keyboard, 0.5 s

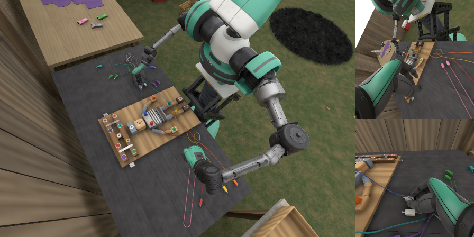R -141 929 723, 19 78 -59, -95 0 -31, 1, tips 22 35 125, 22 59 127, 5 43 114, -9 33 67, -20 34 60. L 136 706 176, -21 98 -1, 4 0 -100, 9, tips 21 -30 124, 21 -63 125, 5 -44 116, -9 -33 67, -20 -34 60. Base. Camera 928, 11 88 46, 99 -12 0

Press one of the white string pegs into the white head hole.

R> r22 s6 i1 q2 j1 x1
